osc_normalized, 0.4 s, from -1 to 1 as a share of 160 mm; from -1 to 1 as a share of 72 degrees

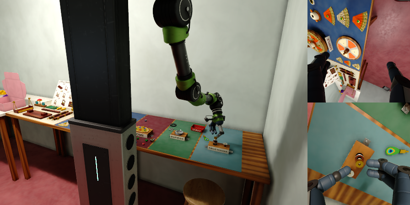R 470 -418 896, 0 0 -100, 85 53 0, 31, tips 0 -24 130, 12 23 131, -12 23 131. L 282 427 1048, 33 34 -88, -94 6 -33, 126, tips 0 75 145, 12 -74 147, -12 -74 147. Base. Camera -689 -454 1441, 89 36 -29, 38 -93 0

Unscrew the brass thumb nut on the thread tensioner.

[-0.004, 0.002, -0.073, -0.003, 0.000, -0.324, 0.51, 0.000, 0.000, 0.000, 0.000, 0.000, 0.000, 0.000, 0.000, 0.000, 0.000, 0.000, 0.000, 0.000, 0.000, 0.000, -1.00, 0.000, 0.000, 0.000, 0.000, 0.000, 0.000, 0.000, 0.000, 0.000, 0.000, 0.000, 0.000]
